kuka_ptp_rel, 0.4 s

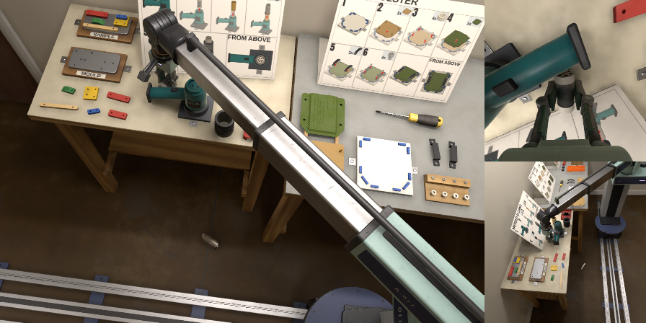R joints 42 87 274 274 3 -87 71, 802 -664 839, 3 5 -100, 92 -39 0, 28. Torso joints 634. Base. Camera 566 11 1860, -2 -40 -92, -99 -12 7

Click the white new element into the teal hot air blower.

PTP_REL {A1 -3.08, A2 3.27, A3 -30.6, A4 -30.6, A5 -15.24, A6 10.17, A7 18.83}
GRIP(0.7)
